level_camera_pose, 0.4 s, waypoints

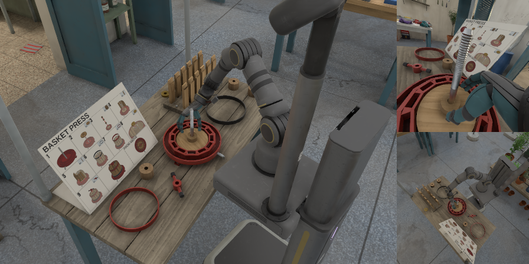R -35 1022 1051, 6 86 -50, -99 -1 -14, 59, tips 13 4 105, 18 75 106, 3 76 105. Base. Camera 1108, 0 70 71, 100 0 0
R491756513506586450401499486059t500500500i500500500m500500500 B500500500

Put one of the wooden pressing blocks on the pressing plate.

R506749532490586450402499517063t500498500i500502500m500501500
